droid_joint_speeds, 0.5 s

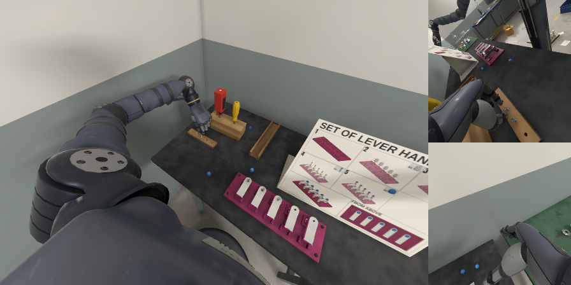R joints 52 62 -12 56 72 -71 36, 617 -614 1127, 38 57 -73, 70 -69 -17, 96, tips 15 -12 123, 21 106 124, 4 106 125, -13 107 122, -28 104 102. L joints 46 62 -48 80 108 -91 -95, 465 370 936, 0 0 -100, 27 96 0, 8, tips 15 -30 125, 15 -63 125, 6 -44 74, -9 -40 66, -21 -39 59. Torso joints 754. Base. Head 35 52. Camera 112 43 1459, 50 35 -79, 57 -82 0

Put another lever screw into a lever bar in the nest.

[0.00, 0.00, 0.00, 0.00, 0.00, 0.00, 0.00, 0.00, 0.000, 0.000, 0.000, 0.000, 0.000, 0.000, 0.000, 0.000, 0.000, 0.000, 0.000, 0.000, 0.000, 0.000, 0.000, -0.05, -0.03, -0.01, -0.02, -0.03, 0.06, -0.03, 0.92, 0.000, 0.000, 0.000, 0.000, 0.000, 0.000, 0.000, 0.000, 0.000, 0.000, 0.000, 0.000, 0.000, 0.000, 0.000, 0.000, 0.000, 0.000, 0.000, 0.00, 0.00]
